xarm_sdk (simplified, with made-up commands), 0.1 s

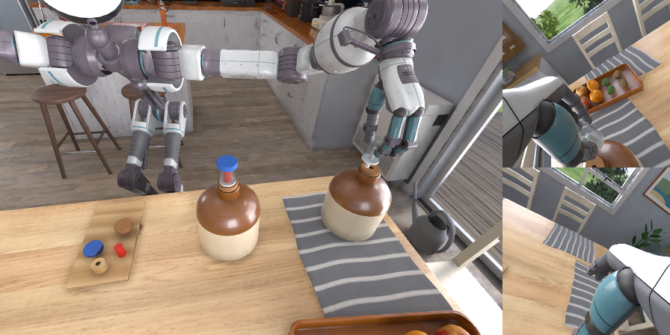R 670 -152 415, 0 0 -100, 100 0 0, 119, tips 21 -14 152, 30 130 154, 6 130 155. L 623 836 315, 0 -1 -100, -97 -25 0, 30, tips 21 -32 153, 30 -83 154, 5 -82 154. Base. Camera 1079 571 604, -77 -2 -64, -5 100 4
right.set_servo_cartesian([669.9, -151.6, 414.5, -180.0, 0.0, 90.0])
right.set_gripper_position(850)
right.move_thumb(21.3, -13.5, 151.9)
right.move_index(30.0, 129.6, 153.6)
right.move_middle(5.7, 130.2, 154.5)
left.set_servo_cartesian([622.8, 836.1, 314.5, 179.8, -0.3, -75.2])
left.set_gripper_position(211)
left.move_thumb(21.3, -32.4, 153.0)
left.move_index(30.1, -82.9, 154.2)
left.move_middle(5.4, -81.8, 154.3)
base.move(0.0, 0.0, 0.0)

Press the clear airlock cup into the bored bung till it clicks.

right.set_servo_cartesian([670.0, -151.8, 414.5, -180.0, 0.0, 90.0])
left.set_servo_cartesian([595.5, 861.9, 311.2, 179.7, -0.1, -75.1])
left.set_gripper_position(107)
left.move_thumb(22.4, -43.9, 150.1)
left.move_index(29.4, -74.5, 152.2)
left.move_middle(5.7, -77.7, 153.0)
base.move(0.1, 0.1, 0.0)
